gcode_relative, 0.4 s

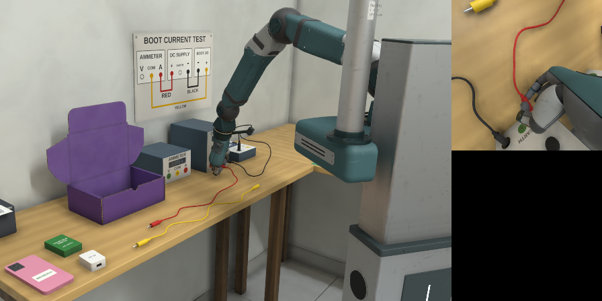R 640 217 26, 63 -32 -70, -43 61 -67, 1, tips 18 35 106, 18 57 108, 6 44 67. Base. Camera -822 677 544, 91 -29 -28, -30 -95 3

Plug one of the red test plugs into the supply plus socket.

G91 G1 X2.8 Y2.6 Z-4.9 A0.0 B0.0 C0.0 S0.0
M100 (middle) 0.0 -1.0 1.1
